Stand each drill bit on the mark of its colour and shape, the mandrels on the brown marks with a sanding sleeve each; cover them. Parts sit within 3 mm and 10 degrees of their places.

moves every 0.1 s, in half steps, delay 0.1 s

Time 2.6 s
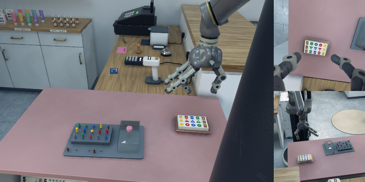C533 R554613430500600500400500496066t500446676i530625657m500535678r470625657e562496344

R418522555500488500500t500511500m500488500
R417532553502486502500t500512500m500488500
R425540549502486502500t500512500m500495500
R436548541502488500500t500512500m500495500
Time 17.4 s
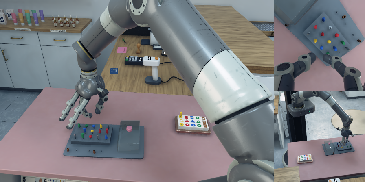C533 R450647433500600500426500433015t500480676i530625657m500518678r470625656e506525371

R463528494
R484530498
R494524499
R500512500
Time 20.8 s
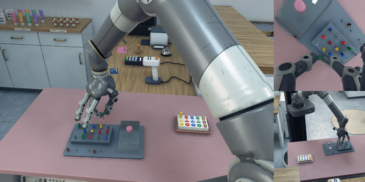C533 R471645433500600500419500441007t500484676i530601674m500514678r470600674e516515369

R605500502500510500500
R607498502498512498500r500497501
R607500504498512498500
R605500502500512498500
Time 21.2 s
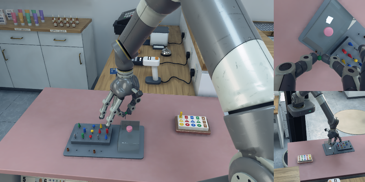C533 R494645433500600500415500448007t500484676i530599675m500514678r470595676e528509369

R605500502500512500500
R605500502500512500500
R607500502498510498500
R607500504498510498500
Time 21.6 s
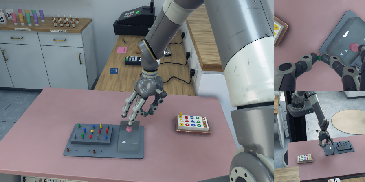C533 R518645434500600500410500456007t500484676i530599675m500514678r470595676e540506368

R605500502500512500500
R605500502500512500500
R605498502500512500500e544494495
R605500502500512500500e542496495
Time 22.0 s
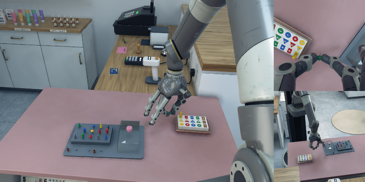C533 R541645434500600500407500464007t500484676i530599675m500514678r470595676e551504368

R605500502500510498500
R601502503500510498500
R587508502500510500500
R573516502500508500500
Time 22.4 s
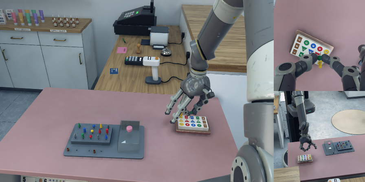C533 R562646435500600500404500472007t500484676i530599675m500514678r470595676e561505367

R553526502500506498500
R528534501
R512534499502502500500
R504524500502502500500
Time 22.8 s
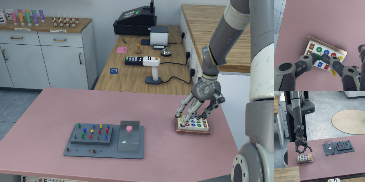C533 R570653435500600500403500474007t500484676i530599675m500514678r470595676e565509370

R500514498
hold
hold
R500500500
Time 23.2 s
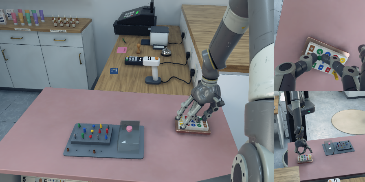C533 R570654435500600500403500475007t500484676i530599675m500514678r470595676e565510371

hold
hold
R504502502
hold
R502502500
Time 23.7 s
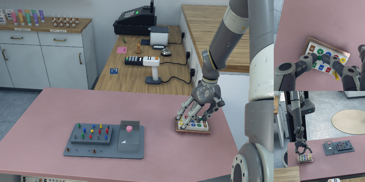C533 R571655435500600500403500475007t500484676i530599675m500514678r470595676e565510371

R500504500
R500508500
R500512500
R498516498
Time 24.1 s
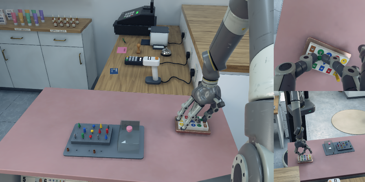C533 R571657435500600500403500475007t500484676i530599675m500514678r470595676e565511372

R496516498t500509496m500489496
R496514498
R496508500
R498504500
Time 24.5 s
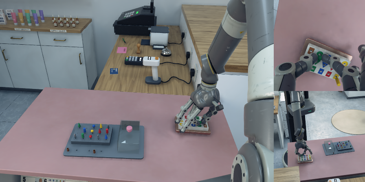C533 R570659435500600500403500475007t500484676i530599675m500514678r470595676e565513374

R500500500500500502500
hold
hold
Rt500504499m500494498
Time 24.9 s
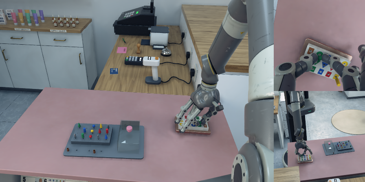C533 R570660435500600500403500475007t500485675i530599675m500514678r470595676e566513374

Rt500499500m500499500
Rt500498500m500501500
Rt500497500m500503500
Rt500497500
